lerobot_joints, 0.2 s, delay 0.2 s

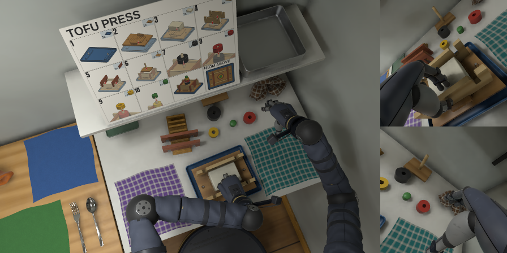R joints 31 38 -9 112 36 -96 21, 551 -311 175, 0 0 -100, 100 0 0, 96, tips 15 -12 123, 21 106 124, 4 106 125, -13 107 122, -28 104 102. L joints 81 -2 -103 112 44 -100 115, 383 -99 97, 0 2 -100, -100 0 0, 22, tips 15 -28 124, 24 -65 125, 6 -66 125, -10 -40 65, -21 -39 58. Torso joints 695. Base. Camera 341 84 1180, 28 -11 -96, -33 -94 1
{"right_j1.pos": 30.9, "right_j2.pos": 37.7, "right_j3.pos": -9.4, "right_j4.pos": 112.3, "right_j5.pos": 35.8, "right_j6.pos": -96.3, "right_j7.pos": 20.7, "right_grip.pos": 100, "right_thumb_x.pos": 14.9, "right_thumb_y.pos": -12.0, "right_thumb_z.pos": 123.1, "right_index_x.pos": 21.1, "right_index_y.pos": 105.6, "right_index_z.pos": 124.2, "right_middle_x.pos": 3.9, "right_middle_y.pos": 106.3, "right_middle_z.pos": 125.3, "right_ring_x.pos": -12.6, "right_ring_y.pos": 106.7, "right_ring_z.pos": 121.6, "right_little_x.pos": -28.2, "right_little_y.pos": 104.4, "right_little_z.pos": 102.2, "left_j1.pos": 80.8, "left_j2.pos": -1.6, "left_j3.pos": -102.7, "left_j4.pos": 112.5, "left_j5.pos": 43.7, "left_j6.pos": -99.7, "left_j7.pos": 115.2, "left_grip.pos": 23, "left_thumb_x.pos": 14.9, "left_thumb_y.pos": -28.5, "left_thumb_z.pos": 124.2, "left_index_x.pos": 23.9, "left_index_y.pos": -65.2, "left_index_z.pos": 125.4, "left_middle_x.pos": 6.3, "left_middle_y.pos": -65.6, "left_middle_z.pos": 125.4, "left_ring_x.pos": -9.9, "left_ring_y.pos": -40.1, "left_ring_z.pos": 65.0, "left_little_x.pos": -21.4, "left_little_y.pos": -39.2, "left_little_z.pos": 58.4, "t1.pos": 694.6, "forward.pos": 0.0, "left.pos": 0.0, "turn_left.pos": 0.0}

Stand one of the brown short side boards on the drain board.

{"right_j1.pos": 30.9, "right_j2.pos": 37.7, "right_j3.pos": -9.4, "right_j4.pos": 112.3, "right_j5.pos": 35.8, "right_j6.pos": -96.3, "right_j7.pos": 20.7, "right_grip.pos": 100, "right_thumb_x.pos": 14.9, "right_thumb_y.pos": -12.0, "right_thumb_z.pos": 123.1, "right_index_x.pos": 21.1, "right_index_y.pos": 105.6, "right_index_z.pos": 124.3, "right_middle_x.pos": 3.9, "right_middle_y.pos": 106.3, "right_middle_z.pos": 125.3, "right_ring_x.pos": -12.6, "right_ring_y.pos": 106.7, "right_ring_z.pos": 121.6, "right_little_x.pos": -28.2, "right_little_y.pos": 104.3, "right_little_z.pos": 102.2, "left_j1.pos": 82.2, "left_j2.pos": -1.4, "left_j3.pos": -100.2, "left_j4.pos": 113.6, "left_j5.pos": 45.7, "left_j6.pos": -101.4, "left_j7.pos": 114.4, "left_grip.pos": 27, "left_thumb_x.pos": 15.0, "left_thumb_y.pos": -27.2, "left_thumb_z.pos": 124.2, "left_index_x.pos": 23.9, "left_index_y.pos": -66.8, "left_index_z.pos": 125.4, "left_middle_x.pos": 6.3, "left_middle_y.pos": -67.2, "left_middle_z.pos": 125.3, "left_ring_x.pos": -9.9, "left_ring_y.pos": -40.1, "left_ring_z.pos": 65.8, "left_little_x.pos": -21.4, "left_little_y.pos": -39.3, "left_little_z.pos": 59.0, "t1.pos": 694.6, "forward.pos": 0.0, "left.pos": 0.0, "turn_left.pos": 0.0}
